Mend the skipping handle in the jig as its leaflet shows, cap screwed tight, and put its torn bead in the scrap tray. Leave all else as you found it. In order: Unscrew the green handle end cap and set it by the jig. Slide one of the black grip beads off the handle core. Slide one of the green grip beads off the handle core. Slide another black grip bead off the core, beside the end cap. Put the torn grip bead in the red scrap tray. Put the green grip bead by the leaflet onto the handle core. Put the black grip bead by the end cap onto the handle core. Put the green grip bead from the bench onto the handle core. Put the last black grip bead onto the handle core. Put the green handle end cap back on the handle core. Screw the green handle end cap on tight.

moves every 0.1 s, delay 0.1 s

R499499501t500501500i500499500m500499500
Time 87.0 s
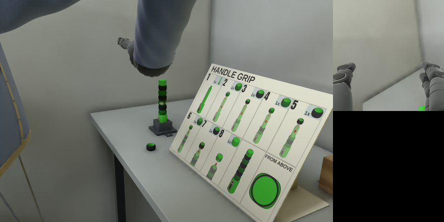C518 R481532523497507600595532500152t500408677i515590678m485590678e502467347

R499496501498501505500t500509500i500491500m500491500
R499491502496502512500t500512500i500488500m500488500
R499485502493504520500t500511499i500489499m500489499e491486489
R499481503490507528500t500508499i500490499m500490499e493497480
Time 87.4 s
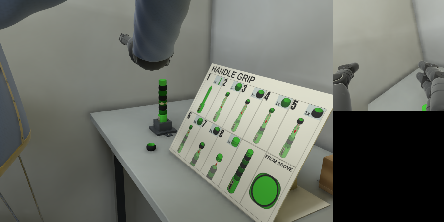C518 R482528523499512599588548496135t500420677i515578678m485578678e500463345

R500479502488508532500t500507500i500489500m500489500e497510476
R501480502488509533500t500506500i500488500m500488500e501517480
R501482503489511534500t500506500i500488500m500488500e504520488
R501484503489513534500t500507500i500488500m500488500e506521496
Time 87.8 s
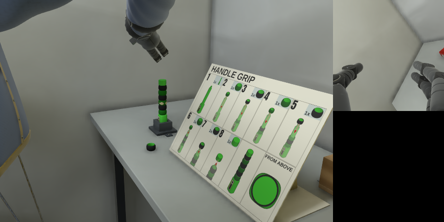C518 R482521524502527596552582476113t500428677i515564678m485564678e500469338

R501486503489514533500t500508500i500488500m500488500e502503503
R501487502489515532500t500508500i500488500m500488500
R499489503489517532500t500509500i500488500m500488500
R500491503490518532500t500509500i500488500m500488500
